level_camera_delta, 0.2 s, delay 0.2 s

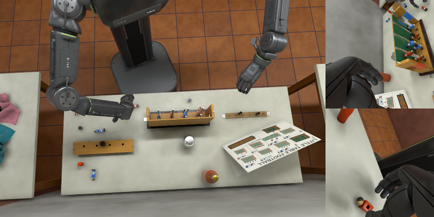R -179 1258 289, 28 96 -8, -43 20 88, 32, tips 13 17 105, 17 61 105, 3 61 105, -10 62 102, -23 63 92. L 341 957 312, 21 94 -27, 79 0 61, 50, tips 12 -8 104, 17 -71 105, 4 -71 105, -10 -71 102, -23 -73 92. Base. Camera 1946, 0 98 21, 100 0 0

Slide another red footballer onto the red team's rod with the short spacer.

R508528497500500500486t500507500i500493500m500492500r500492500l500491500 L500500500500500500501t500500500i500500500m500500500r500500500l500501500 B500500500
